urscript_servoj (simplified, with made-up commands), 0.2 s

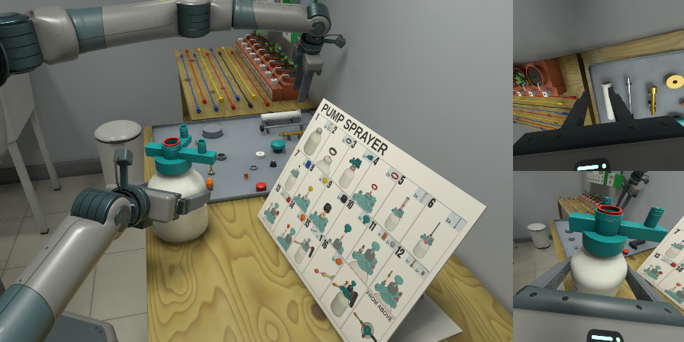R joints 56 23 -77 119 -117 38 -1, 456 188 93, 1 91 -42, 100 -1 0, 117. L joints 93 58 -102 39 77 -91 12, 585 805 106, -21 31 -93, 46 -81 -37, 47. Torso joints 628. Base. Camera 836 -485 593, -25 82 -51, 96 29 0
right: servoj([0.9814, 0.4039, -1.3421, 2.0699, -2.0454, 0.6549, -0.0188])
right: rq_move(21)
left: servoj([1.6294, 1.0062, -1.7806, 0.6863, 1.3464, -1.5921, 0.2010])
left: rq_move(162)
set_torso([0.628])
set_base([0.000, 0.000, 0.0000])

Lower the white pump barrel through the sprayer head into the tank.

right: servoj([0.9816, 0.4035, -1.3421, 2.0701, -2.0457, 0.6559, -0.0177])
right: rq_move(41)
left: servoj([1.5590, 0.9883, -1.7684, 0.6503, 1.3448, -1.5254, 0.2266])
set_base([0.000, 0.000, 0.0002])
